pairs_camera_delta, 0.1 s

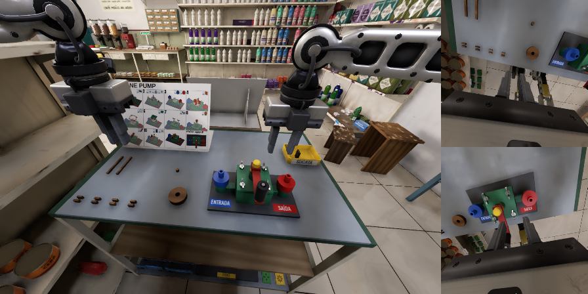R 150 3 369, -1 78 62, 100 6 -7, 36. L -230 -20 333, 0 78 62, 100 5 -6, 16. Base. Head -3 38. Camera 452, 0 -79 -62

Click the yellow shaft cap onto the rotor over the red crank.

R: position x=+50 y=+2 z=-24 rotation rx=-0.1 ry=+0.3 rz=-0.4 grip=+13 | L: position x=+0 y=+0 z=+0 | base forward=+0 left=+0 turn_left=+0.0 | head pan=-0.1 tilt=-0.1
